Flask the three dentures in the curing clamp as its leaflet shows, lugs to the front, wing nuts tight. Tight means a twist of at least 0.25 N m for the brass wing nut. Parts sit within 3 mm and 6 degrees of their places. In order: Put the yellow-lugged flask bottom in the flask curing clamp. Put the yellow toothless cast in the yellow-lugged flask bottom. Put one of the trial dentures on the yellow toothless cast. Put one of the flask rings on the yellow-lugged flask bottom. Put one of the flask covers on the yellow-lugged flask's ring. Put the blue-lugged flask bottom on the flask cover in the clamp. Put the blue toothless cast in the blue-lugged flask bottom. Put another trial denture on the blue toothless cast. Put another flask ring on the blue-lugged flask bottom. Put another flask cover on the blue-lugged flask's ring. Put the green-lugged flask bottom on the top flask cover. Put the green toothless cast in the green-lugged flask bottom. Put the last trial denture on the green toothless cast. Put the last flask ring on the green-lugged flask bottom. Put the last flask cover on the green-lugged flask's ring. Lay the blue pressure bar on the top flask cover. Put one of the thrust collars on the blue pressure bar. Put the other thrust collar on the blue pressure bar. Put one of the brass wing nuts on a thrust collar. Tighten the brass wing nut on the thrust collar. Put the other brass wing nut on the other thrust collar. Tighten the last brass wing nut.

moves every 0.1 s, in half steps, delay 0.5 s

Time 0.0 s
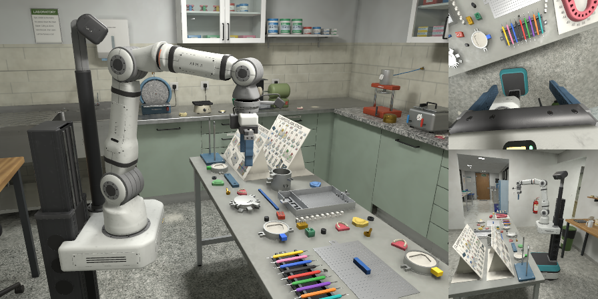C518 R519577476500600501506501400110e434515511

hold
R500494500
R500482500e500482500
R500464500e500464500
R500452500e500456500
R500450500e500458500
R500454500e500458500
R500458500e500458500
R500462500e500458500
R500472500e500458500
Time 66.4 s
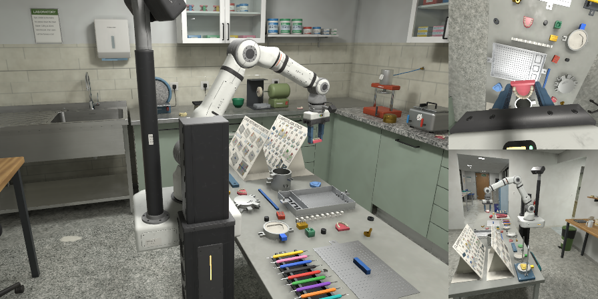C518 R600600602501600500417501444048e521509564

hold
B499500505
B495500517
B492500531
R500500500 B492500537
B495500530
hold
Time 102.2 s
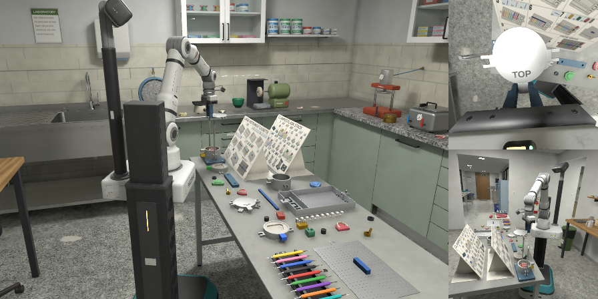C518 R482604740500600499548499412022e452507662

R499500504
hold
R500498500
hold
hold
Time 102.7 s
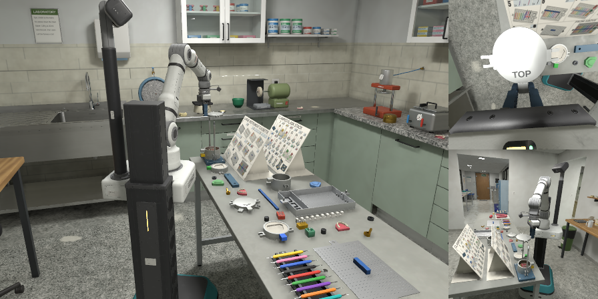C518 R475605758500600499528500404022e452514675

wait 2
R485506490
R471514485
R475518487
R488520493
R496520499
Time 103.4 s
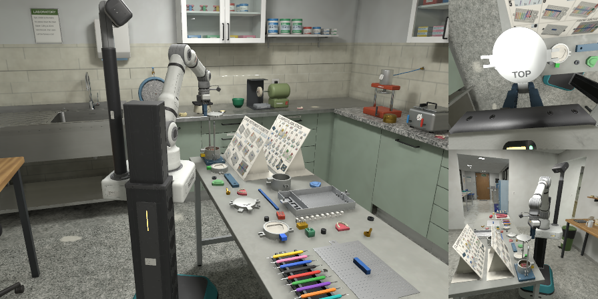C518 R475605758500600500528500404022e451514675

R498516499
R500508500
hold
hold
hold
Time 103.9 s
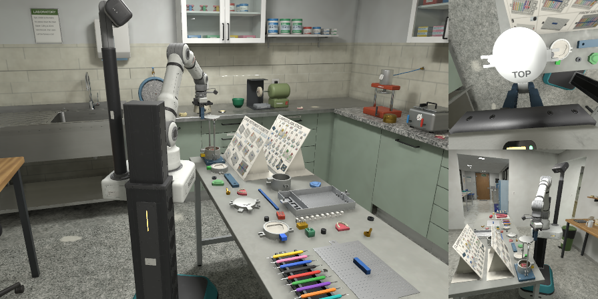C518 R471610756500600500528500404022e450513674

hold
R501520498
R501544498
R500558500
R500558500
R500558500
R500558500
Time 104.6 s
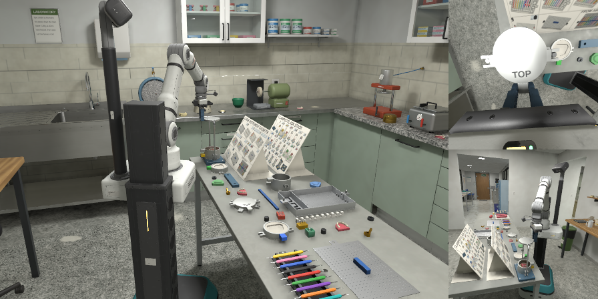C518 R470612756500600500528500404022e450514675

R500560500
R500558500
R500558500
R500560500
R500560500
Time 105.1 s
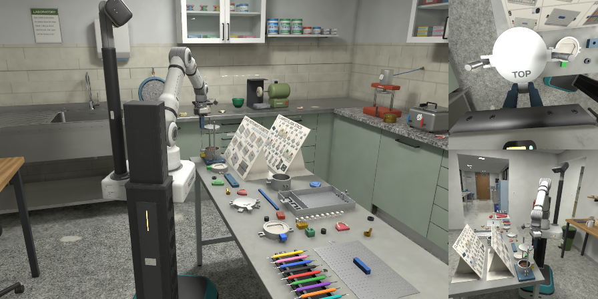C518 R471626756500600500528500404022e451518680

R500558500
R501550498
R501542498
R500528500
R500518500
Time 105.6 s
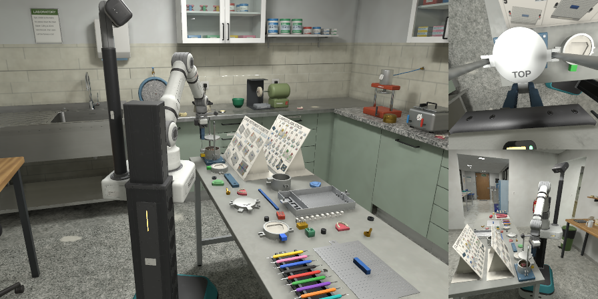C518 R471643756500600500527500404022e453525688

hold
hold
hold
R500498500
R500500500500500500514
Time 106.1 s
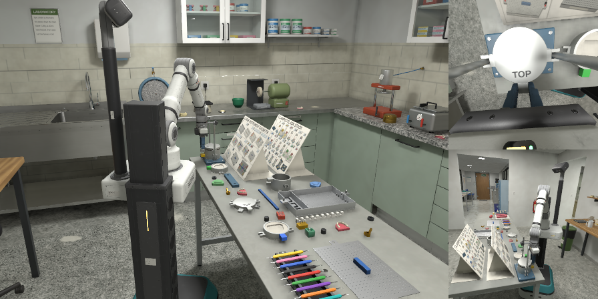C518 R471656756500600500527500404022e455531693

hold
hold
hold
R500494500
R501470498500496500500
R501442496500492500540
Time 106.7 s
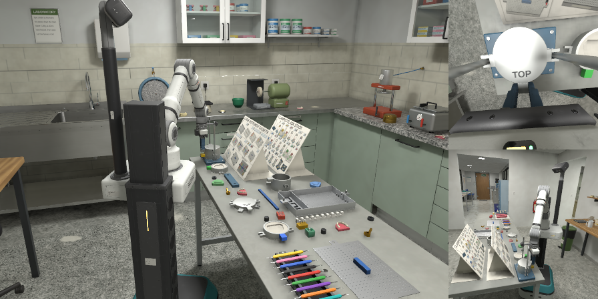C518 R471657756500600500527500404022e455532694

R504414484500488500540
R507400469500484500540
R515412444500480500540
R523434421500480500538
R530460400500480500500
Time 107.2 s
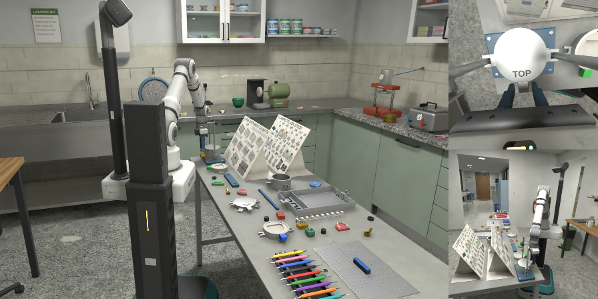C518 R471655756500600500528500404036e454531693

R536478385498480499500
R539492378498478499500
R541500377498478499500
R542506375497478501500
R544512376498478499500
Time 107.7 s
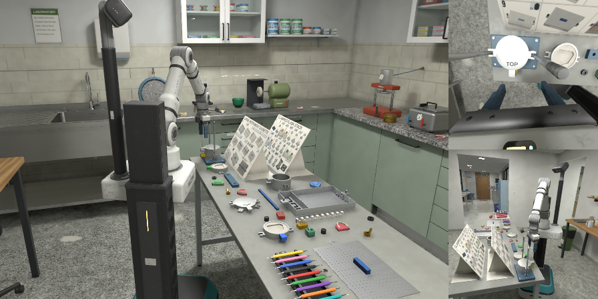C518 R474633745500600501543501410080e453515676

R544514376498476499500
R544516376498476499500
R544518376498478499500
R546520376498478499500
R548520377498476499500
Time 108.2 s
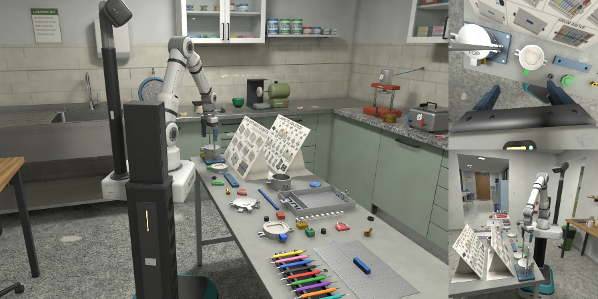C518 R485631713499600501560501420100e455505656

R548520377498476499500
R546520376498478499500
R546522376498478499500
R548524377498478499500
R548524377496478499500
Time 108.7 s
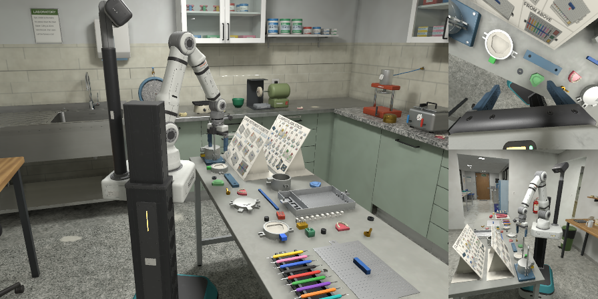C518 R496635680499600501576501435100e459501642

R548522377497476497500
R548522377499476497500
R548524375498478499500
R548524375498478499500
R548524377498476499500
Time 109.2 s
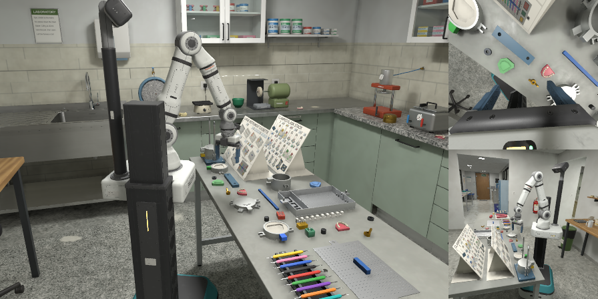C518 R509641648499600501588502452100e467501631

R548524377496476499500
R550524376496478499500
R550524376498478499500
R550524376498476499500
R550524376497476501500
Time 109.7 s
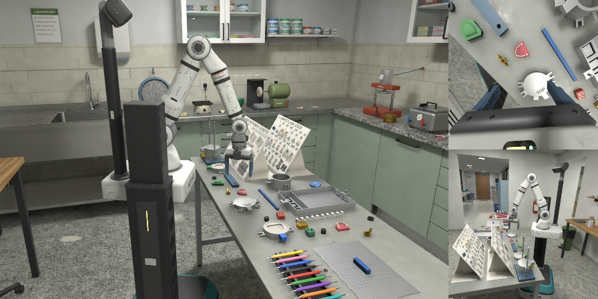C518 R522647616500600501596501472100e480505617

R550524378497478501500
R550524378498478499500
R548524375498476499500
R548526377498476499500
R546526387498480499500
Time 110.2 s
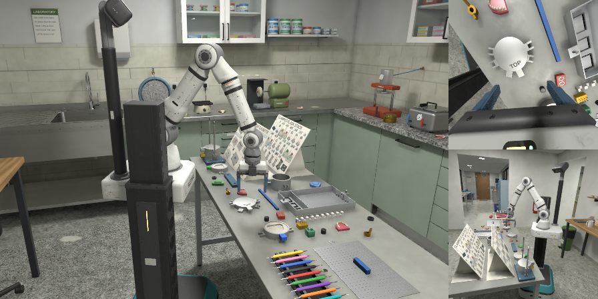C518 R535653583500600501600500494100e491514599

R541522400498482499500
R532516424498486499500
R520512452498490499500
R510508478
hold
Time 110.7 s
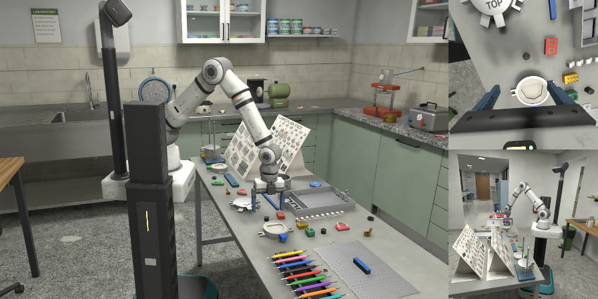C518 R548659551499600501599501516100e499527581

hold
hold
hold
R508512490500500500460
R514526480500498500460
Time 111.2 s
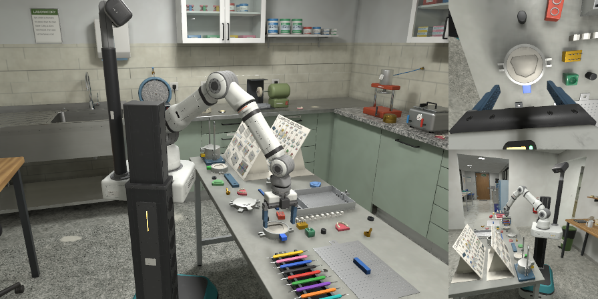C518 R555663534499600500596500527100e503538572

R515536478500498500460
R513536481
R508536490498500499460
R503536499500500500460
R499528502501500498462
R499518502
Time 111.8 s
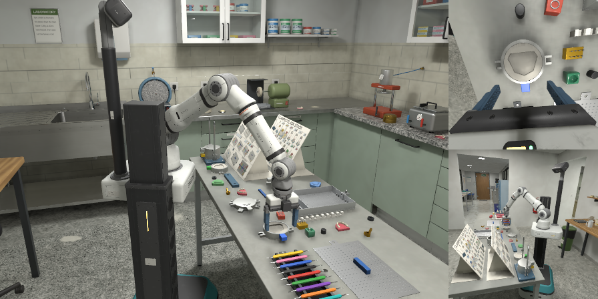C518 R556666532500600500596500527100e504541570

R499508502
hold
R499500502
R499500502500500500464
R500500500
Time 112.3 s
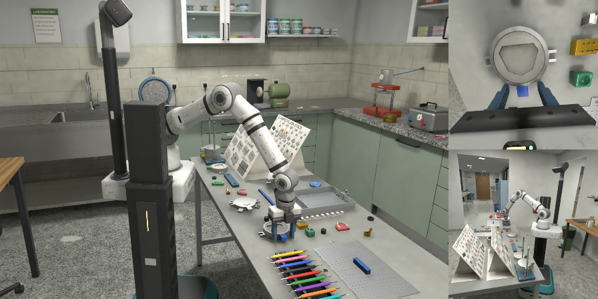C518 R558675529500600500596500527056e507548567

hold
hold
hold
hold
hold
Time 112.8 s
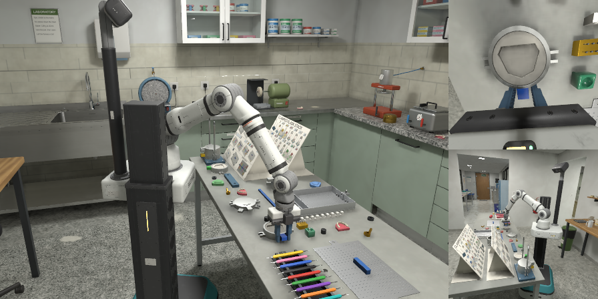C518 R558676530500600500596500527027e508549567

hold
R500476500
R499452502
R498440512500502500500
R493442525502506501500
R482444553502512501500
R472442581502518501500
R464440602502520501500
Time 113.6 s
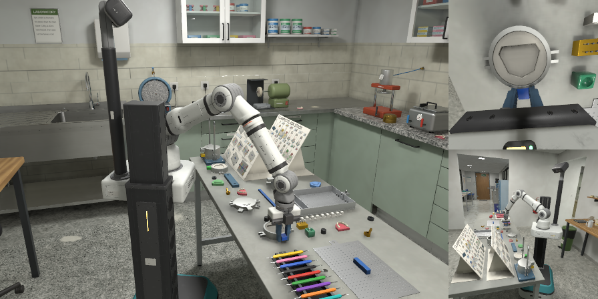C518 R558675530500600500596500527022e507548567

R462440609502522501500
R460442613502522501500
R461444616502522501500
R461446616502524501500
R461448616504524501500
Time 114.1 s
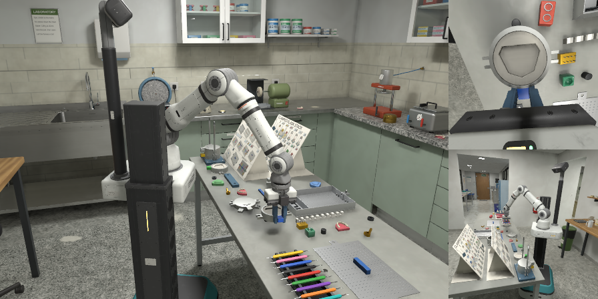C518 R554660540501600499598499519022e502533576

R459450617504522501500
R459452617504522501500
R460454620502524501500
R460454620502524501500
R460456620502522501500
